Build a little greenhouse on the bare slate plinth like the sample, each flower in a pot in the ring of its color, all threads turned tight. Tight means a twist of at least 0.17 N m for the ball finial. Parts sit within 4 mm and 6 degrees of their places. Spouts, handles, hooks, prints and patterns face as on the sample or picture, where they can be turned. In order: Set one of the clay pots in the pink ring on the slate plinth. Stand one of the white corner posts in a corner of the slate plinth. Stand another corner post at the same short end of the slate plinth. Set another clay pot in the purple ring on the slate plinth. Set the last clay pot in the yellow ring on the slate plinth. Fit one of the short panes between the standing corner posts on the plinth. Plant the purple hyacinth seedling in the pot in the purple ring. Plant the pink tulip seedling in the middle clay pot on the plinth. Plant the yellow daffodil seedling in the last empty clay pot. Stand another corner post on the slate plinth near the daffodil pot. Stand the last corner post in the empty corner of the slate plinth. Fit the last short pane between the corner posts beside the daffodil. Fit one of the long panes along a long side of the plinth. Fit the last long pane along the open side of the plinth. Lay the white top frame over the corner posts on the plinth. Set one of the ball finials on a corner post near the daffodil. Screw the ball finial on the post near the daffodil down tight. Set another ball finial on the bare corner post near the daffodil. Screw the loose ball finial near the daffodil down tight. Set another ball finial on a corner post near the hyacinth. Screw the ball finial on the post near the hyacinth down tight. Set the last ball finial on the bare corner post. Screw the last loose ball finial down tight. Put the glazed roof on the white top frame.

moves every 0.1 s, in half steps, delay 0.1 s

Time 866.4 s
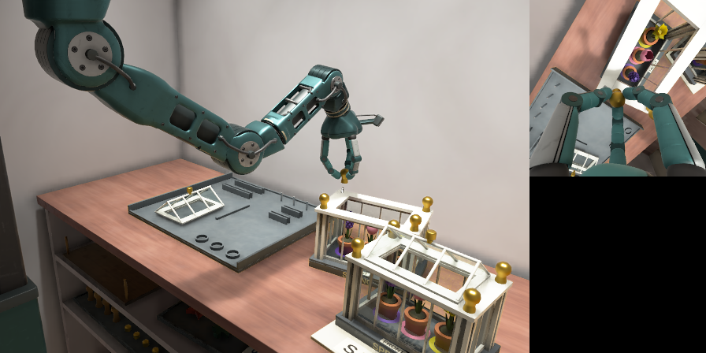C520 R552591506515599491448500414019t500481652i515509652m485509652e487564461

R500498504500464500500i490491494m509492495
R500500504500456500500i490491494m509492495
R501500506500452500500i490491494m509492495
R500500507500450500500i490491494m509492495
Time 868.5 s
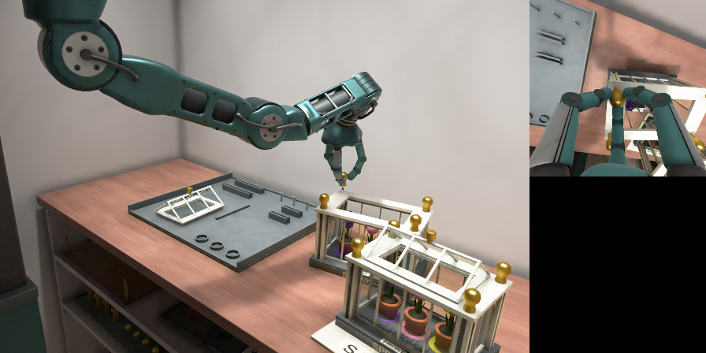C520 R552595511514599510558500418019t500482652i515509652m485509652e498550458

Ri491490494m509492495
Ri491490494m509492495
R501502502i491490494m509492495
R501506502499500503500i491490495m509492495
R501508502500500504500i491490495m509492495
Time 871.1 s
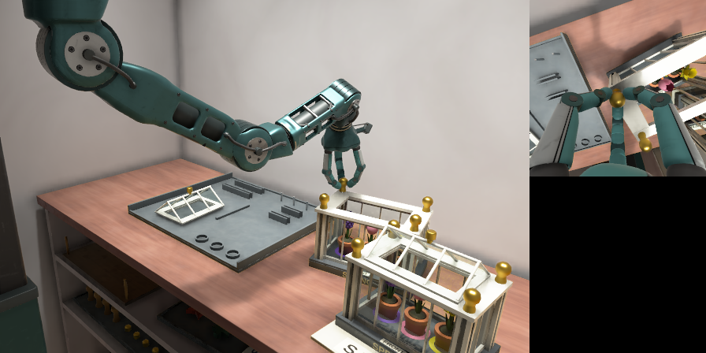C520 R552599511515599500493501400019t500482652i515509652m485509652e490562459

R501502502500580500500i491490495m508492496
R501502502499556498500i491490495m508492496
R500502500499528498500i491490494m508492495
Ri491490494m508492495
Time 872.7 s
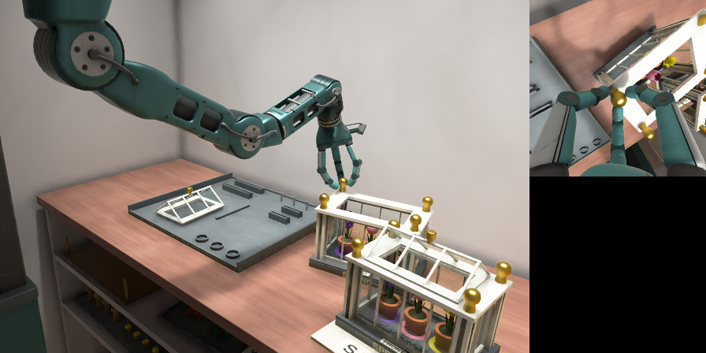C520 R552599512527594478498478402028t500477653i519511653m481511653e487558467

R503498493502386499500
R503500493501386502500
R501500495500386500500
R502498496500386500500
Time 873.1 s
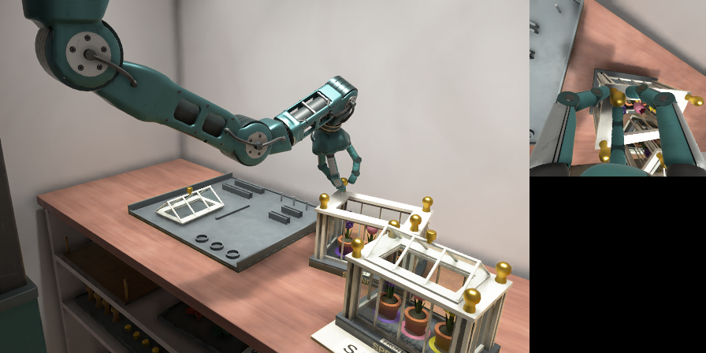C520 R552599511535594505570478432028t500477653i519511653m481511653e491559461

R505500497500394500500
R505498497500410500500
R502498499500438500500
R500498500500470500500
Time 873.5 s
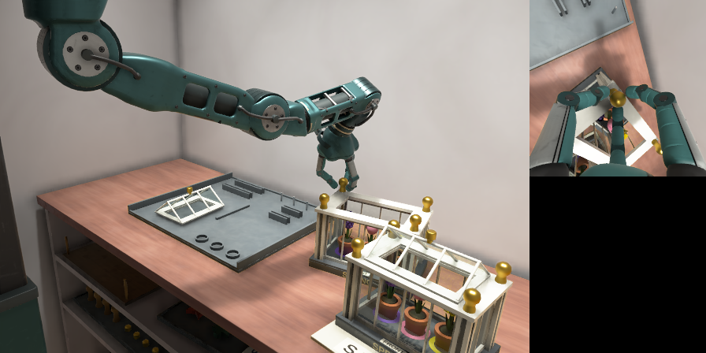C520 R552599511523593527597478494028t500477653i519511653m481511653e499546460

R498500501
hold
hold
hold
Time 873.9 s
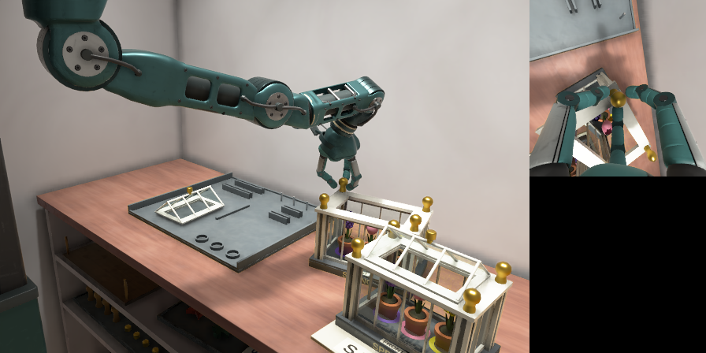C520 R552599511521593529597478501028t500477653i519511653m481511653e501540461

hold
R500502500
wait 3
R500500500500502500500t500506500i495497500m505497500
R500500500500506500500
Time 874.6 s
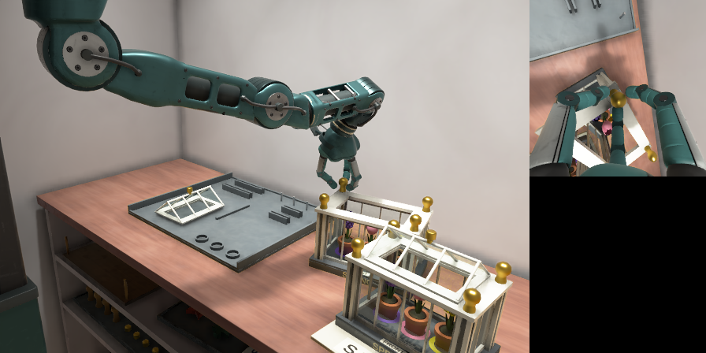C520 R552599511521593529597478501028t500477653i519511653m481511653e501540461

R500500500500510500500t500506500i495497500m505497500
R500500500500514500500t500501499i499499499
R498502501500528500500t500505498i494496497m505497497
R498502501500542500500t500508496i490494494m509495495
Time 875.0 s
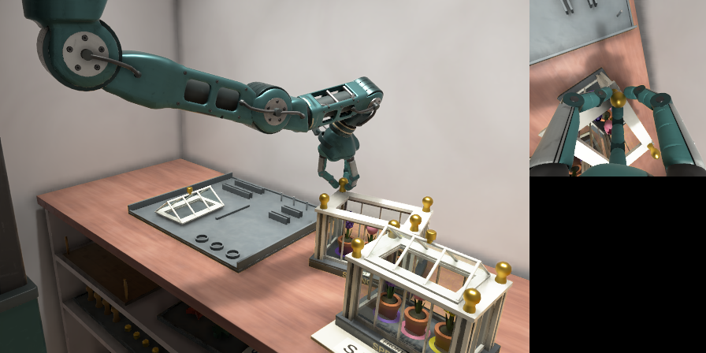C520 R552599511523593527597478495021t500481653i517510654m484509653e500543461

R498500501500552500500t500510495i487492493m512493493
R497500502500562500500m511494494
R498500504500580500500t500509496
R498498504500598500500t500506498i491495496m507496497
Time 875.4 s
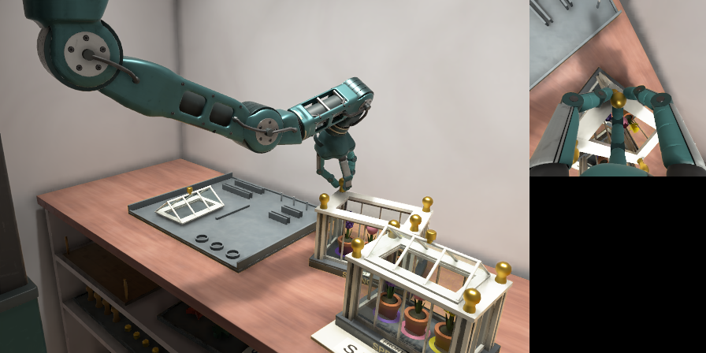C520 R552600511531594517589477461018t500483652i516509652m486508652e495554460

R498498504500606500500
R500498504501610502500
R500500504501608502500t500508497i490494496m508495496
R502500503500606500500t500509496i489493495m510495495
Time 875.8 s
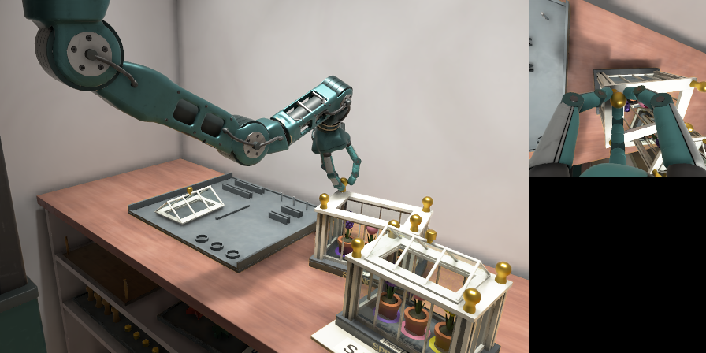C520 R552600512534594491540477411019t500482653i516509653m485508652e489560463

R502500503499606498500t500507497i491494496m508496496
R504500502499604498500i490494495m509495495
R504500502500590500500i491494495m508496496
R503500501502570499500t500508497i490494495m509495496
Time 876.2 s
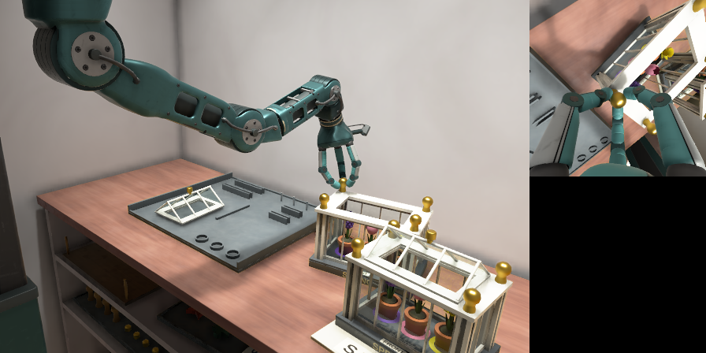C520 R552600512518593470467477409019t500482653i516509653m485508652e487554470

R502498499502540499500t500506497i491495496m508496496
R500498500
hold
Rt500507497
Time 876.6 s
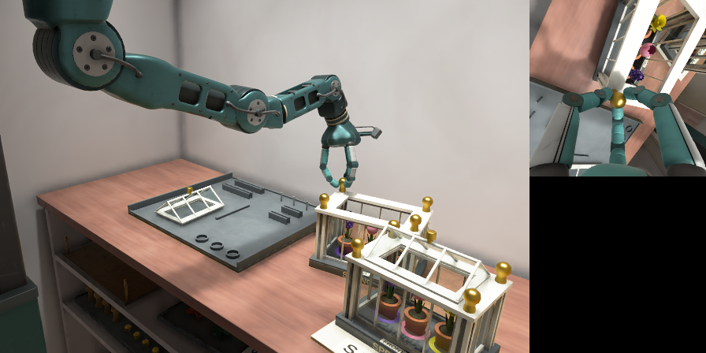C520 R552600512507594466439477424019t500482653i516509653m485509652e489546473

hold
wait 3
R499498498
hold
hold
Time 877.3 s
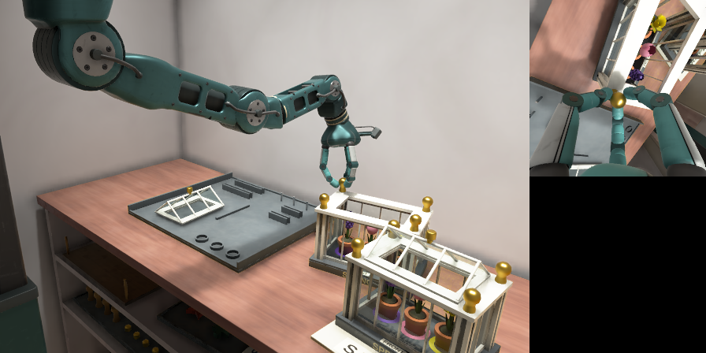C520 R552600512508594466439477424019t500482653i516509653m485509652e489547473

R499498498500494500500t500505498i494496497m506497497
R499498498500486500500t500502499i498499499m502499499
R499498498500474500500t500499500i501500500m499500500
R497496499500462500500t500499500i501501500m499501500
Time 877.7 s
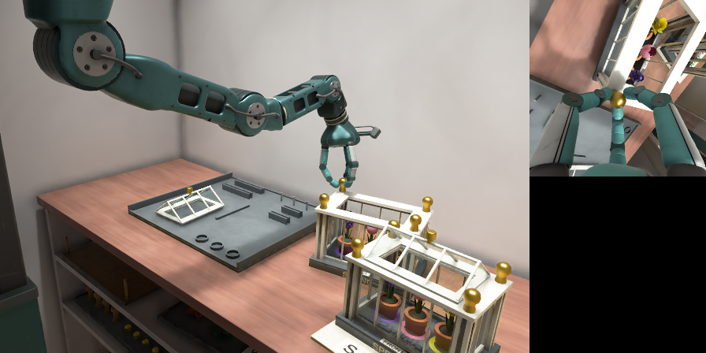C520 R552600512509594466443477421019t500482653i516509653m485509652e488548473

R497498499500450500500t500498500i502501500m499501500
R496498498500438500500t500498500i502501500m498501500
R497498495500418500500t500497500i503502500m498501500
R497498495500402500500i502501500m498501500
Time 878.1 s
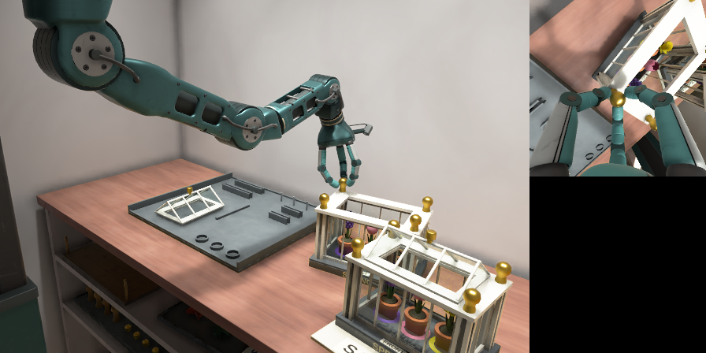C520 R552599512521594471473477406024t500479653i518510653m483510653e487555469

R498500497500392500500t500499500m498501500
R500500496500392500500
R501500495500390500500
R501500495498390501500
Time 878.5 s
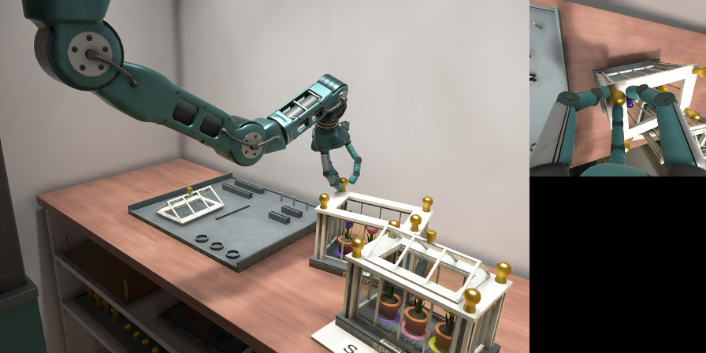C520 R552599511535593493543477413029t500477653i520511653m481511653e489560462

R504500495498390501500
R505498497501394502500
R503498498501410502500
R502498499500430500500
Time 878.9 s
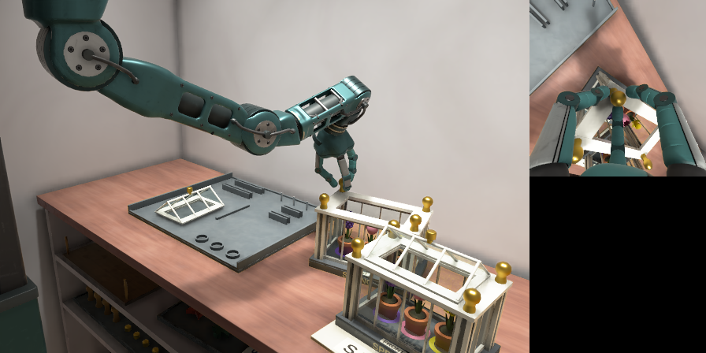C520 R552599511530594520593477470029t500477653i520511653m481511653e496552460

R500500500500460500500
R500500500500484500500
R500500500
hold
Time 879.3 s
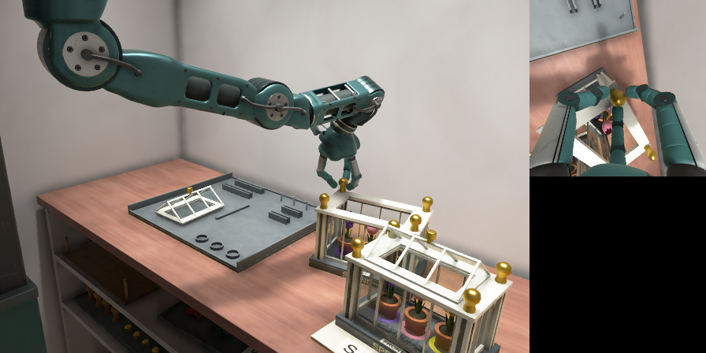C520 R552599511521594528597478502029t500477653i520511653m481511653e501540461

Rt500504500i497498500m503498500
R500500500500504500500t500506500i495497500m505497500
R500500500500508500500t500506500i495497500
R498500501500510500500t500506499i494497499m505497499
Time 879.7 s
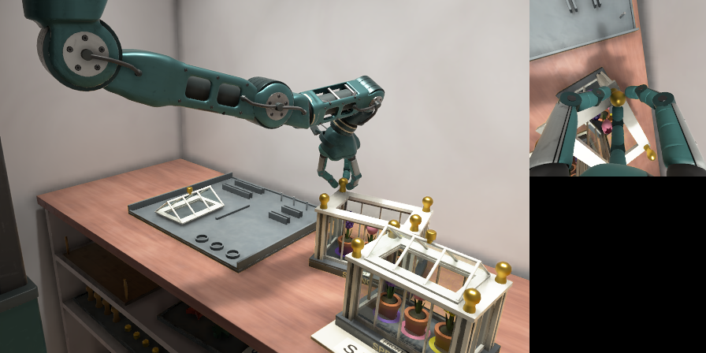C520 R552599511521594528597477501024t500480653i518510653m483510653e500541461

R498500501500514500500t500503499i497498499m502499499
R498500501500528500500t500506497i492496496m507496497
R498500501500542500500t500509495i488493493m511494494
R498500501500552500500t500510495i487493493m512493493
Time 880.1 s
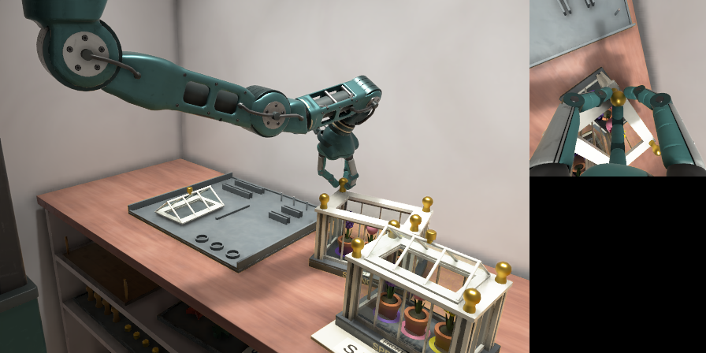C520 R552599511525594525597478489020t500482653i516510653m484509653e499546460

R498500504500562500500
R498500504500580500500m511494494
R498500504500598500500t500508497i490494495m509495496
R499500505500606500500t500507497i491495495m508496496
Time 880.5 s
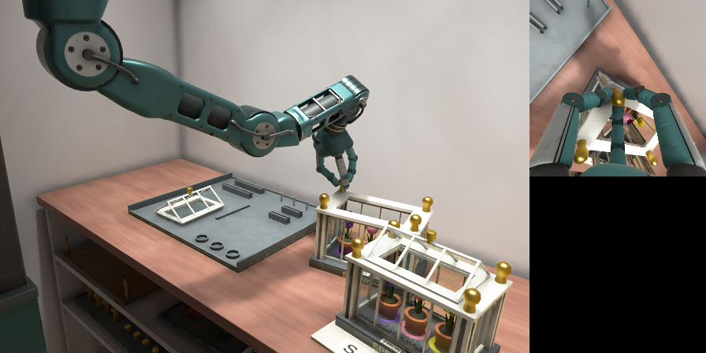C520 R552599511533594511582477447019t500482653i516509653m485509652e494556460

R499500505500608500500
R500500504500608500500
R502500503500608500500
R502500503500608500500t500508496i489494495m509495495
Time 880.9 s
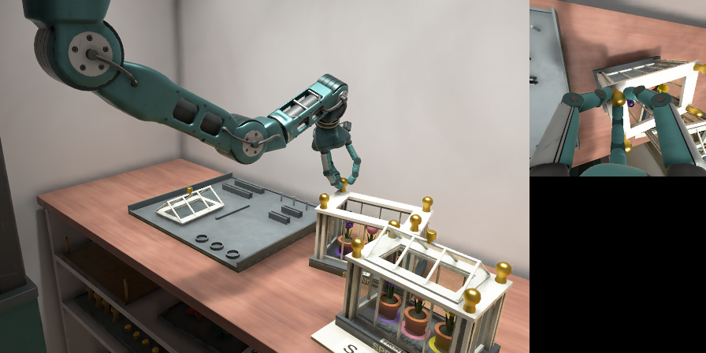C520 R552599512531594485522477405019t500482653i516509653m485509652e488559465

R504500502501604497500t500509496i488493495m511494495
R504500502501588497500t500510496i488493494m511494494
R503498501500570500500
R500498500500540500500t500507497i491495495m508496496
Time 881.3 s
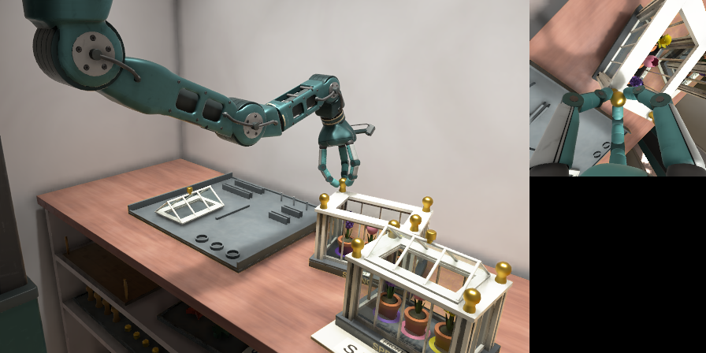C520 R552599512514594468453477414019t500483652i516509653m485509652e488551471

R500500500i491495496
hold
hold
R499500498500494500500t500505498i493496497m506497497
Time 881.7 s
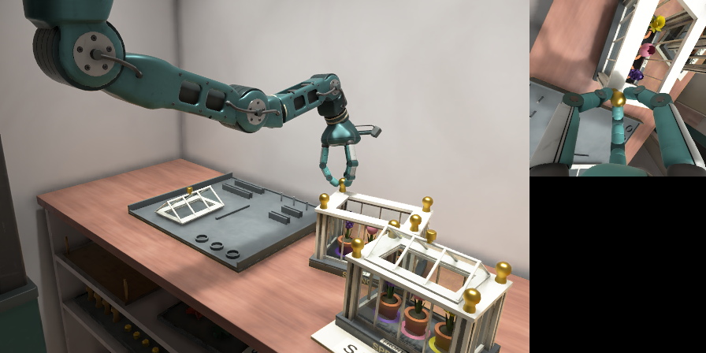C520 R552599512508594466439477424019t500482653i516509653m485509652e489546473

R497500499500486500500t500502499i498499499m502499499
R497500499500474500500t500499500i501500500m499500500
R497500499500462500500t500499500i501501500m499501500
R496500498500448500500t500498500i501501500m498501500
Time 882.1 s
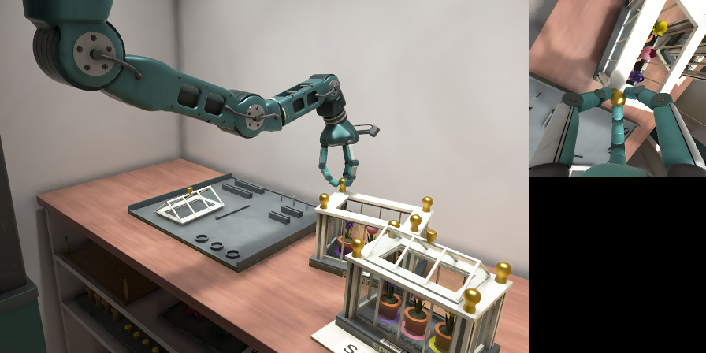C520 R552599512512594467447478418021t500481653i517510653m484509652e488549472

R498500497500436500500t500498500i502501500m498501500
R497500495500418500500t500497500i503501500m497501500
R499500494500402500500
R499500494500392500500
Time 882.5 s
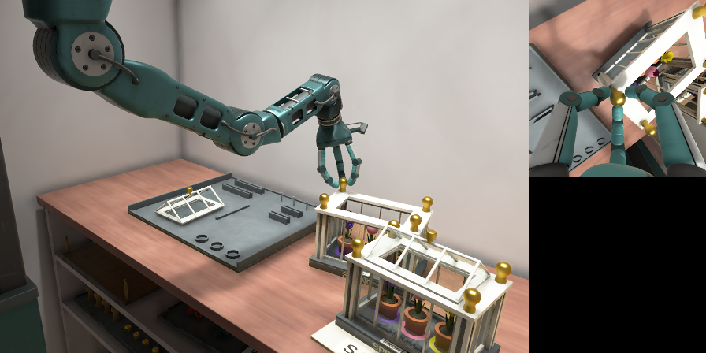C520 R552599512525594475489478403026t500479653i519511653m482510652e487558467

R500500493500390500500i500500499
R501500495500392500500
R502500496501392502500
R502500496499390503500
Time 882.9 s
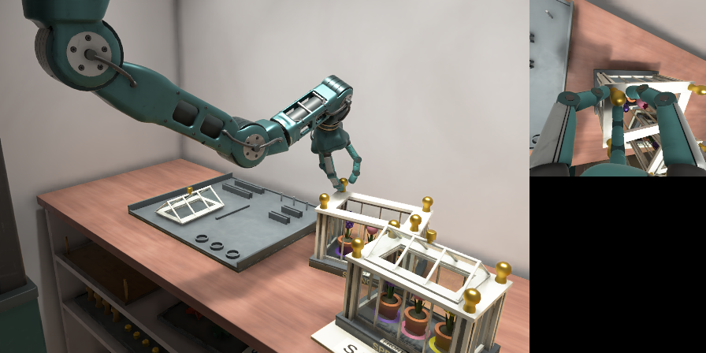C520 R552599511536593501560477423029t500477653i520511652m481511652e490560461

R504500495500394500500
R503500498500408500500
R502498499500428500500
R500498500500458500500
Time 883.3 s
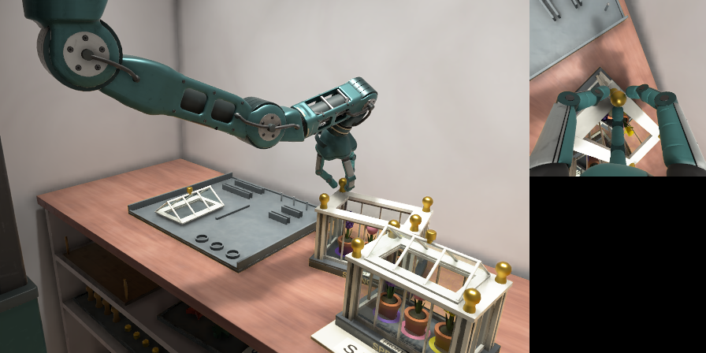C520 R552599511526593525596478484029t500477653i520511652m481511652e498548460

hold
R500500500
hold
Rt500504499i498499500m502499500
